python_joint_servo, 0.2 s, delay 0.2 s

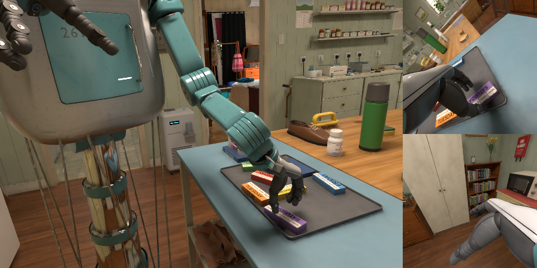R joints 102 32 -108 142 -136 112 7, 412 -147 431, 64 29 -71, 42 -91 0, 96, tips 15 -12 123, 21 106 124, 4 106 125. L joints 24 6 -30 64 -18 -91 105, 451 250 55, -1 -2 -100, -19 -98 2, 46, tips 15 -16 124, 21 -77 125, 4 -77 125. Torso joints 509. Base. Camera 720 -245 416, -71 64 -30, 68 73 -7
right.servo_j([1.780, 0.558, -1.883, 2.477, -2.367, 1.963, 0.117])
right.gripper.move(0.096)
right.move_thumb(0.015, -0.012, 0.123)
right.move_index(0.021, 0.106, 0.124)
right.move_middle(0.004, 0.106, 0.125)
left.servo_j([0.416, 0.104, -0.523, 1.117, -0.322, -1.581, 1.840])
left.gripper.move(0.046)
left.move_thumb(0.015, -0.016, 0.124)
left.move_index(0.021, -0.077, 0.125)
left.move_middle(0.004, -0.077, 0.125)
torso.move(0.509)
base.move(0.000, 0.000, 0.000)

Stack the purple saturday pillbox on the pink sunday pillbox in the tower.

left.servo_j([0.442, 0.081, -0.525, 1.007, -0.329, -1.510, 1.866])
left.move_middle(0.004, -0.076, 0.125)
